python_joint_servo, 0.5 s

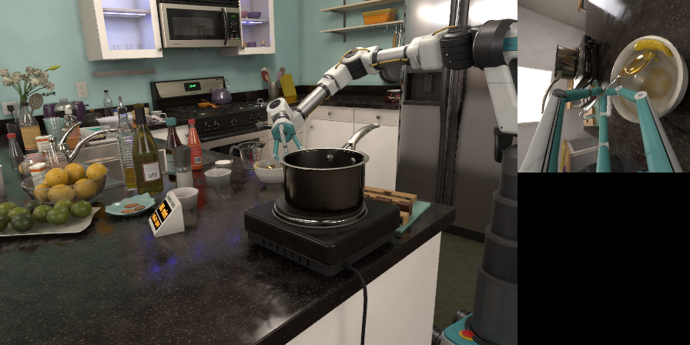R joints 73 85 -108 82 -5 58 -103, 532 -398 84, 41 81 -41, -40 -24 -88, 0, tips 0 -8 198, 3 2 199, -4 2 199. Torso joints 407. Base. Camera 1134 529 371, -45 -85 -28, -87 48 -5
arm.servo_j([1.274, 1.481, -1.878, 1.426, -0.086, 1.015, -1.805])
arm.gripper.move(0.000)
arm.move_thumb(0.000, -0.008, 0.198)
arm.move_index(0.003, 0.002, 0.199)
arm.move_middle(-0.004, 0.002, 0.199)
torso.move(0.407)
base.move(0.000, 0.000, 0.000)

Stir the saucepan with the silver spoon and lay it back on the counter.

arm.servo_j([1.212, 1.535, -1.852, 1.500, 0.026, 0.987, -2.144])
arm.gripper.move(0.018)
arm.move_thumb(0.000, 0.006, 0.192)
arm.move_index(-0.019, -0.010, 0.188)
arm.move_middle(0.017, -0.009, 0.189)
